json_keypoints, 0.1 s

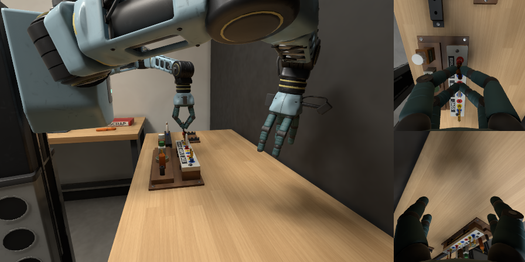R 507 -279 151, -6 13 -99, -91 -41 0, 110, tips 19 -63 131, 19 63 131, -19 63 131, -19 -63 131. L 398 108 136, 0 0 -100, 96 -27 0, 2, tips 19 8 130, 19 -11 130, -19 -6 131, -19 6 131. Base. Camera 105 -625 309, 42 87 -25, 90 -43 -1
{"right": {"points": [514.0, -294.3, 269.7, 566.2, -252.7, 150.7, 447.7, -305.8, 151.1], "thumb": [19.0, -62.9, 131.4], "index": [18.6, 63.1, 131.1], "middle": [-18.6, 63.1, 130.9], "ring": [-18.6, -63.2, 131.1]}, "left": {"points": [398.8, 107.9, 256.4, 409.2, 105.5, 136.3, 387.8, 111.4, 136.4], "thumb": [18.6, 7.7, 130.3], "index": [18.6, -10.6, 130.4], "middle": [-18.6, -5.7, 130.6], "ring": [-18.6, 5.7, 130.6]}, "base": [0.0, 0.0, 0.000]}

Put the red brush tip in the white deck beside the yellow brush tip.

{"right": {"points": [513.9, -293.8, 269.9, 566.0, -252.3, 150.9, 447.5, -305.3, 151.2], "thumb": [19.0, -62.2, 131.1], "index": [18.6, 63.4, 130.9], "middle": [-18.6, 63.2, 130.8], "ring": [-18.6, -63.8, 131.2]}, "left": {"points": [398.0, 103.8, 244.9, 407.6, 100.3, 124.9, 388.3, 105.6, 124.9], "thumb": [18.6, 0.7, 127.2], "index": [18.6, 1.0, 125.3], "middle": [-18.6, 6.2, 124.8], "ring": [-18.6, -6.2, 124.8]}}
